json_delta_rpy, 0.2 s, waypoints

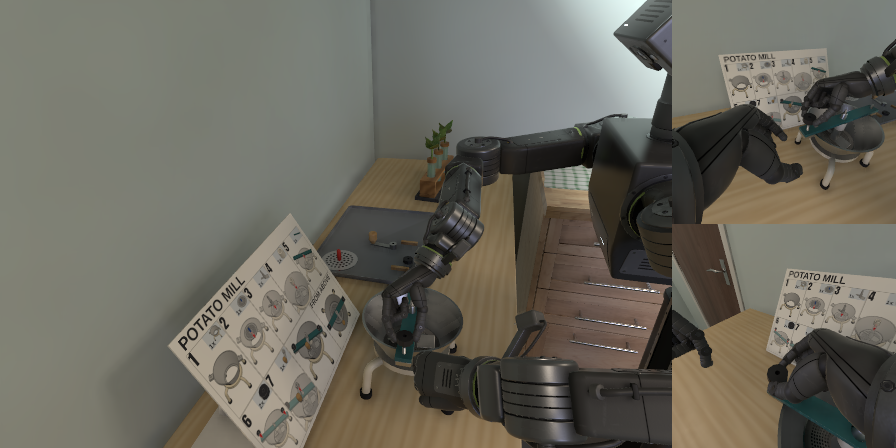R 439 332 1013, -17 62 -77, 97 26 -1, 12, tips 13 22 105, 13 55 105, 6 38 53, -9 35 47, -18 35 43. L 367 413 1036, -1 -64 -76, -100 0 0, 23, tips 13 -14 104, 13 -64 105, 5 -36 62, -8 -34 56, -17 -33 50. Base. Camera 340 841 1498, 33 -82 -47, -94 -33 -7

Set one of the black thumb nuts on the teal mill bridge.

{"right": {"position": {"x": 0.5, "y": -1.0, "z": -2.9}, "grip": 0.00, "thumb": {"thumb_x": 1.3, "thumb_y": 12.7, "thumb_z": -3.1}, "index": {"index_x": 1.1, "index_y": -11.0, "index_z": -3.2}, "middle": {"middle_x": 0.0, "middle_y": 0.0, "middle_z": -0.1}, "ring": {"ring_x": 0.3, "ring_y": -0.3, "ring_z": 0.3}, "little": {"little_x": 0.4, "little_y": 0.0, "little_z": -0.1}}, "left": {"position": {"x": 0.0, "y": -0.2, "z": 0.1}, "thumb": {"thumb_x": -0.5, "thumb_y": 0.1, "thumb_z": -0.3}, "index": {"index_x": 0.0, "index_y": -0.1, "index_z": 0.0}, "middle": {"middle_x": 0.0, "middle_y": 0.0, "middle_z": -0.6}, "ring": {"ring_x": 0.6, "ring_y": 0.0, "ring_z": -0.4}, "little": {"little_x": -0.4, "little_y": -0.1, "little_z": -0.1}}, "base": {"forward": -0.1, "left": -0.1, "turn_left": 0.0}}
